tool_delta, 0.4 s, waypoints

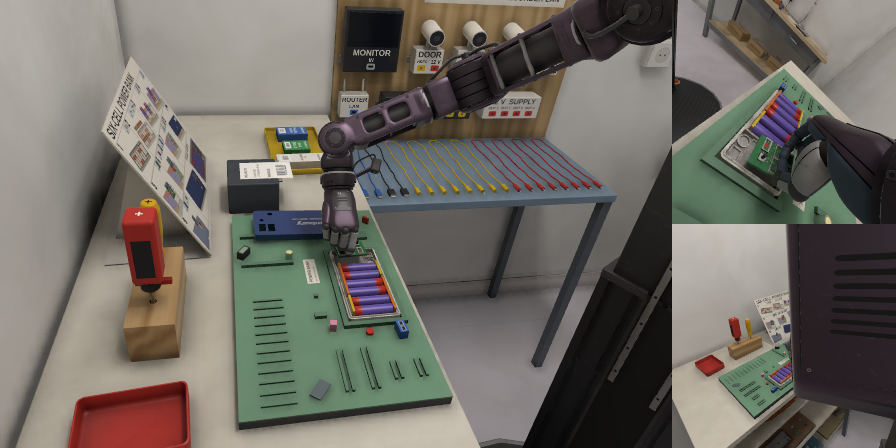R 54 554 753, 0 100 0, 15 0 -99, 0, tips 15 32 90, 16 44 92, 6 38 53, -9 35 47, -18 35 43. Base. Camera 603, 4 55 83, 100 -7 0

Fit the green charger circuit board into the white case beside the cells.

R503499509500500495500t501505498i500496498m500500500r500500500l500500500 B500500500
